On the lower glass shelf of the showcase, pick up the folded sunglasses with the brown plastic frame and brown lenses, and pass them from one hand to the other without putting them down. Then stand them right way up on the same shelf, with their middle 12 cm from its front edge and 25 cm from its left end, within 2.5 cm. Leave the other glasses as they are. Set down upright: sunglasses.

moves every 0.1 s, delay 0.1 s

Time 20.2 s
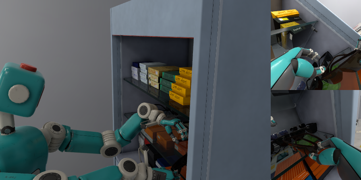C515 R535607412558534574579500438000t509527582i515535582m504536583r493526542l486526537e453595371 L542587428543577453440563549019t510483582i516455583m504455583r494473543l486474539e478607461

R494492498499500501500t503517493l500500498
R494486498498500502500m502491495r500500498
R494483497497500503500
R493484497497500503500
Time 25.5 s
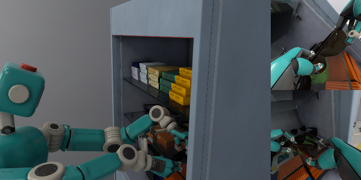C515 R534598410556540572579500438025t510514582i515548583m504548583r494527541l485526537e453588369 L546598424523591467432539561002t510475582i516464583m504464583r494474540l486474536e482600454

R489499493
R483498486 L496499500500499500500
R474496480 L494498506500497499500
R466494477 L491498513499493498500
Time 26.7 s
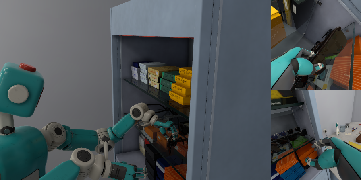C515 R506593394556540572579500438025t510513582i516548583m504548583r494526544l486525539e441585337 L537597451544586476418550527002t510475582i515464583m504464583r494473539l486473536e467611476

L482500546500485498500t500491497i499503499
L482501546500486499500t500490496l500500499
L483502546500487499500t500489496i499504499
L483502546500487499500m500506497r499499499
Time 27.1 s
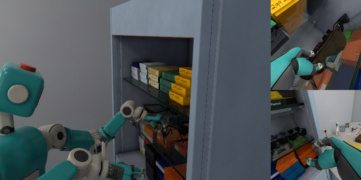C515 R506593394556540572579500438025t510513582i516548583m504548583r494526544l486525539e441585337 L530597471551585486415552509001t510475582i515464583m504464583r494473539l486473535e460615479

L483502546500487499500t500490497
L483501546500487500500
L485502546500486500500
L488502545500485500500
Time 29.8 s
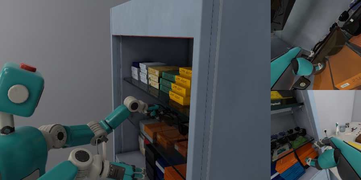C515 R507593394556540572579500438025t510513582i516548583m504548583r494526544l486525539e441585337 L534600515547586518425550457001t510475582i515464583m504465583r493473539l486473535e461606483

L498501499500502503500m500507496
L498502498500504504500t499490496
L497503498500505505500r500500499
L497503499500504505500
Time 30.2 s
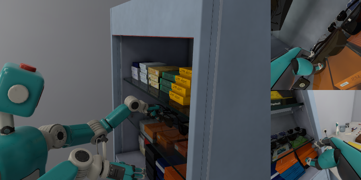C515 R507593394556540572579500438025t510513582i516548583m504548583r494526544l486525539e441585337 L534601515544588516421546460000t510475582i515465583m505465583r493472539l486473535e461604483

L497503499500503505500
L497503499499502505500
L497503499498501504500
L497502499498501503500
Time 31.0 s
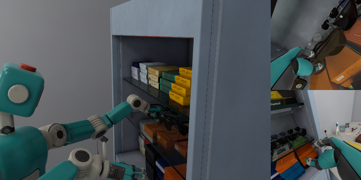C515 R507593394556540572579500438025t510513582i516548583m504548583r494526544l486525539e441585337 L534603515535593512415537462000t510475582i515465583m505465583r493472538l486473535e462599484

hold
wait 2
L496500498
L496500497
hold
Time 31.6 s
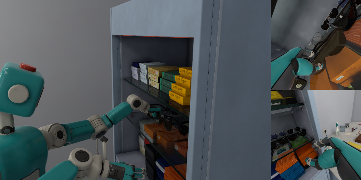C515 R507593394556540572579500438025t510513582i516548583m504548583r494526544l486525539e441585337 L534604514535593512415537462000t510475582i515465583m505465583r493472538l486473535e461600484

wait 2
Lt500494498i500501499m499504498
Lt500499500i500501500m500501500
Lt500502500i500498500m500498500
Lt500504500i500496500m500496500
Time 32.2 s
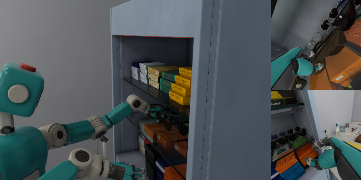C515 R507593394556540572579500438025t510513582i516548583m504548583r494526544l486525539e441585337 L534604514535593512415537462002t510476582i515465583m505464583r493472538l486473535e461600484

Lt500508499i500491500m500490499r500500501l500500501
Li500491500l500500502
Lt500504500i500495500m499495500r500502502
Lr500502503l500500502
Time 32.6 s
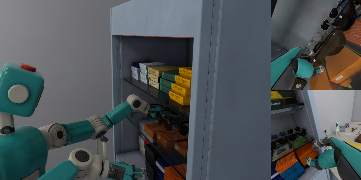C515 R507593394556540572579500438025t510513582i516548583m504548583r494526544l486525539e441585337 L534604514535593512415537462018t510483582i515456583m505455582r493472539l486473536e461600484

L496497499500500499500l500500502
L495490498501500497500l500500501
L492484495503501493500r500500501l500500501
L483481490505501489500r500500501
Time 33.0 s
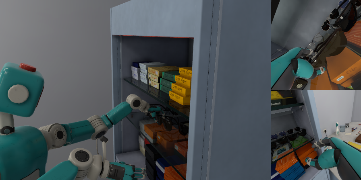C515 R507593394556540572579500438025t510513582i516548583m504548583r494526544l486525539e441585337 L533601514538592513416540462018t510483582i515455583m504455583r493474542l486473538e461601484

L472482487506500488500
L459485485506500489500r500499502l501501501
L453488484505500491500r500499501
L454491486503500493500
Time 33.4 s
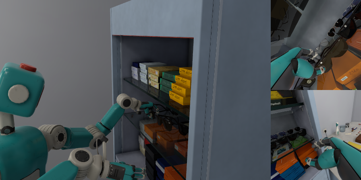C515 R507593394556540572579500438025t510513582i516548583m504548583r494526544l486525539e441585337 L522594509552583520424555467018t510483582i515456583m504455583r493474543l486474539e456615481

L461493489502500496500
L470495491502500498500
L479496493501500498500
L488498496
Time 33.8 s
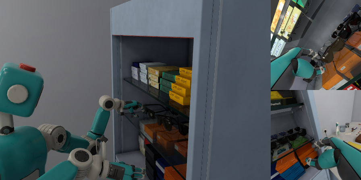C515 R507593394556540572579500438025t510513582i516548583m504548583r494526544l486525539e441585338 L507592505557579523427561468018t510483582i515456583m504455583r494474543l486474539e453621479

hold
hold
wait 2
L499498500
L500498500
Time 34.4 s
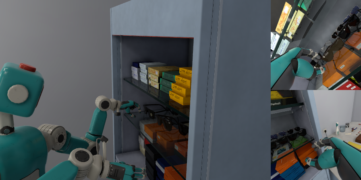C515 R507593394556540572579500438025t510513582i516548583m504548583r494526544l486525539e441585337 L506591504557579523428561468018t510483582i515456583m504455583r494474543l486474539e453621479

hold
L498499500
hold
hold
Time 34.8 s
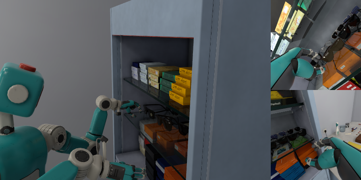C515 R507593394556540572579500438025t510513582i516548583m504548583r494526544l486525539e441585337 L506591505557579523428561468018t510483582i515456583m504455583r494474543l486474539e453621479

hold
hold
hold
hold
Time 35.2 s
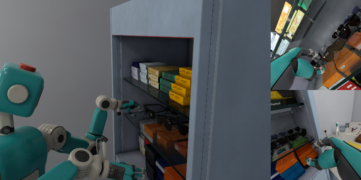C515 R507593394556540572579500438025t510513582i516548583m504548583r494526544l486525539e441585337 L506591505557579523428561468018t510483582i515456583m504455583r494474543l486474539e453621479

hold
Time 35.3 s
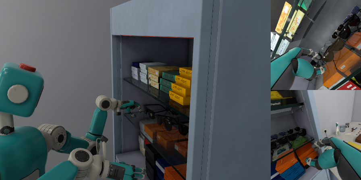C515 R507593394556540572579500438025t510513582i516548583m504548583r494526544l486525539e441585337 L506591505557579523428561468018t510483582i515456583m504455583r494474543l486474539e453621479

hold
hold
hold
hold
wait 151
done
